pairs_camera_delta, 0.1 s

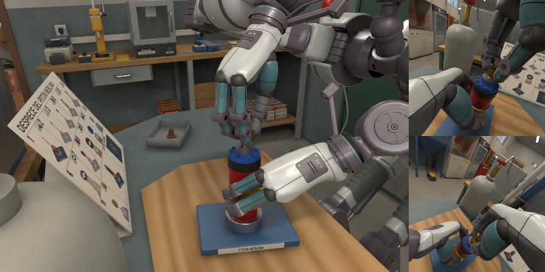R 73 -13 514, 5 91 42, -76 30 -57, 14, tips 22 39 153, 34 74 155, 9 73 154. L 78 103 558, -49 42 77, 71 -32 63, 49, tips 21 -23 153, 34 -91 155, 9 -93 154. Camera 427, -4 -91 -41

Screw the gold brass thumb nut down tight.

R: position x=+0 y=+1 z=+0 rotation rx=+0.1 ry=+0.0 rz=+0.0 grip=-14 thumb thumb_x=+0 thumb_y=+17 thumb_z=-5 index index_x=-3 index_y=-10 index_z=-3 middle middle_x=-1 middle_y=-6 middle_z=-3 | L: position x=+1 y=+1 z=+0 rotation rx=-0.2 ry=+0.1 rz=+0.5 grip=-15 thumb thumb_x=-4 thumb_y=-30 thumb_z=-7 index index_x=-2 index_y=+17 index_z=-4 middle middle_x=+0 middle_y=+13 middle_z=-3
